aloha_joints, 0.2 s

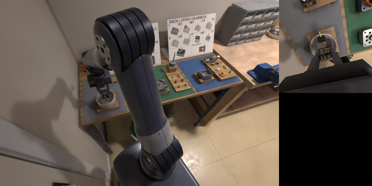R joints -10 31 90 -1 58 23, 488 74 115, 0 -1 -100, -21 -98 1, 37. Torso joints 542. Base. Camera 6 117 677, 53 -30 -80, -49 -87 0
[-0.175, 0.548, 1.577, -0.014, 1.017, 0.393, 0.34, 0.542, 0.000, 0.000, 0.000]

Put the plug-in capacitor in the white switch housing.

[-0.209, 0.529, 1.642, -0.010, 0.974, 0.425, 0.26, 0.541, 0.000, 0.000, 0.000]
